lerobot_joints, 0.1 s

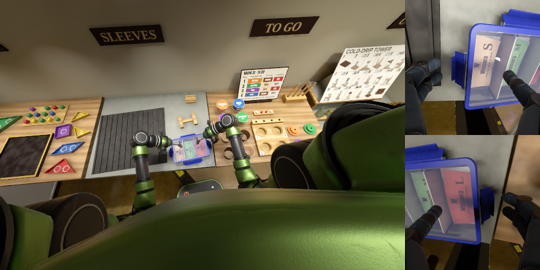R joints 1 -10 110 53 -96 97, 395 -110 63, 0 21 -98, 0 -98 -21, 91, tips 0 -55 146, 12 53 147, -12 53 147. L joints 0 -10 109 53 -96 97, 397 106 63, 0 -21 -98, -1 -98 21, 92, tips 0 55 145, 12 -53 147, -12 -53 147. Torso joints 743. Base. Camera 91 -14 866, 40 -9 -91, -23 -97 0
{"right_j1.pos": 1.1, "right_j2.pos": -10.4, "right_j3.pos": 109.5, "right_j4.pos": 52.8, "right_j5.pos": -96.3, "right_j6.pos": 96.8, "right_grip.pos": 72, "right_thumb_x.pos": 0.0, "right_thumb_y.pos": -55.5, "right_thumb_z.pos": 145.6, "right_index_x.pos": 11.5, "right_index_y.pos": 52.8, "right_index_z.pos": 146.6, "right_middle_x.pos": -11.5, "right_middle_y.pos": 53.0, "right_middle_z.pos": 146.7, "left_j1.pos": 0.3, "left_j2.pos": -9.8, "left_j3.pos": 109.0, "left_j4.pos": 52.8, "left_j5.pos": -96.3, "left_j6.pos": 96.7, "left_grip.pos": 73, "left_thumb_x.pos": 0.0, "left_thumb_y.pos": 55.4, "left_thumb_z.pos": 145.5, "left_index_x.pos": 11.5, "left_index_y.pos": -53.2, "left_index_z.pos": 146.6, "left_middle_x.pos": -11.5, "left_middle_y.pos": -53.1, "left_middle_z.pos": 146.7, "t1.pos": 743.0, "forward.pos": 0.0, "left.pos": 0.0, "turn_left.pos": 0.0}

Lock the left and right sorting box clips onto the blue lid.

{"right_j1.pos": 5.3, "right_j2.pos": -11.9, "right_j3.pos": 105.4, "right_j4.pos": 60.7, "right_j5.pos": -95.8, "right_j6.pos": 90.9, "right_grip.pos": 74, "right_thumb_x.pos": 0.0, "right_thumb_y.pos": -56.0, "right_thumb_z.pos": 145.5, "right_index_x.pos": 11.5, "right_index_y.pos": 54.3, "right_index_z.pos": 146.5, "right_middle_x.pos": -11.5, "right_middle_y.pos": 54.1, "right_middle_z.pos": 146.6, "left_j1.pos": 4.5, "left_j2.pos": -11.2, "left_j3.pos": 104.7, "left_j4.pos": 60.8, "left_j5.pos": -96.1, "left_j6.pos": 90.5, "left_grip.pos": 74, "left_thumb_x.pos": 0.0, "left_thumb_y.pos": 55.6, "left_thumb_z.pos": 145.2, "left_index_x.pos": 11.5, "left_index_y.pos": -54.3, "left_index_z.pos": 146.5, "left_middle_x.pos": -11.5, "left_middle_y.pos": -53.7, "left_middle_z.pos": 146.6, "t1.pos": 743.1, "forward.pos": 0.1, "left.pos": 0.0, "turn_left.pos": 0.0}
